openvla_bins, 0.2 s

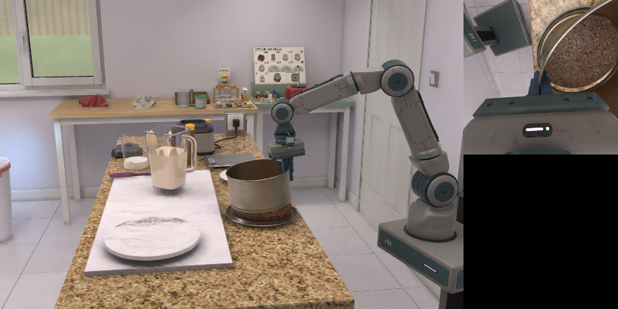R 187 75 1732, 11 95 30, -98 16 -14, 3. Base. Camera 669, -1 -96 -27

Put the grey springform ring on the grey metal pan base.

127 134 127 128 128 128 0 128 128 128
